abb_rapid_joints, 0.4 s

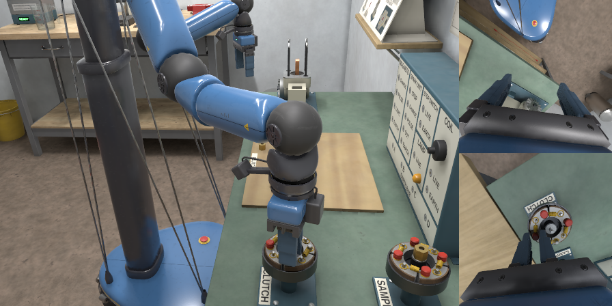R joints 47 29 69 0 -98 -33, 437 -605 127, 0 0 -100, 25 97 0, 19. L joints 21 -25 136 0 -112 5, 259 284 154, 0 0 -100, -44 90 0, 94. Torso joints 776. Base. Camera 438 -1113 593, -15 86 -48, 99 15 -5
T_ROB_R: MoveAbsJ [47.4,29.2,69.1,-0.1,-98.4,-33.0], vmax, fine, tool0;
T_ROB_R: g_MoveTo 19.5;
T_ROB_L: MoveAbsJ [20.8,-24.7,136.4,-0.2,-111.6,5.4], vmax, fine, tool0;
T_ROB_L: g_MoveTo 94.0;
Set_torso [775.6];
Set_base [0.0,0.0,0.0];

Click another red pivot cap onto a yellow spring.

T_ROB_R: MoveAbsJ [47.5,29.3,70.0,-0.1,-99.3,-33.0], vmax, fine, tool0;
T_ROB_R: g_MoveTo 0.5;
Set_base [-0.1,0.1,0.0];
